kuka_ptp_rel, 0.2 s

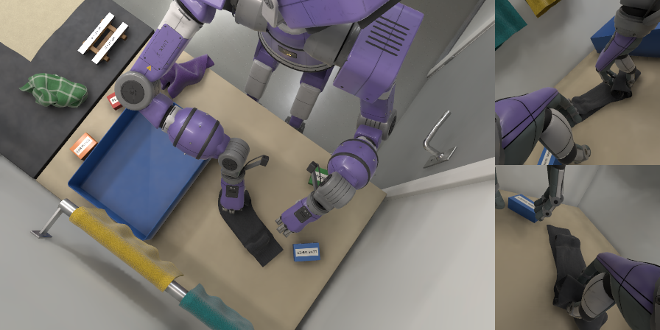R joints 82 22 -99 105 27 -69 77, 428 40 23, -5 -2 -100, 94 35 -6, 14, tips 16 31 125, 21 60 126, 4 61 126, -13 59 122. L joints 18 20 3 126 32 -88 -11, 409 203 84, 0 0 -100, -91 43 0, 40, tips 15 -19 124, 21 -75 125, 4 -75 125, -12 -75 122. Torso joints 483. Base. Camera 498 108 1302, -13 -7 -99, -44 90 0

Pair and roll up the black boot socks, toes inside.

R: PTP_REL {A1 0.06, A2 0.30, A3 0.21, A4 0.21, A5 1.12, A6 0.08, A7 -0.41}
R: GRIP(0.0)
R: SET_thumb({thumb_x 1.4, thumb_y 19.5, thumb_z -8.1})
R: SET_index({index_x -0.1, index_y -11.6, index_z -5.1})
R: SET_middle({middle_x 0.0, middle_y -7.2, middle_z -2.2})
R: SET_ring({ring_x 0.9, ring_y -2.3, ring_z -0.2})
L: GRIP(40.3)
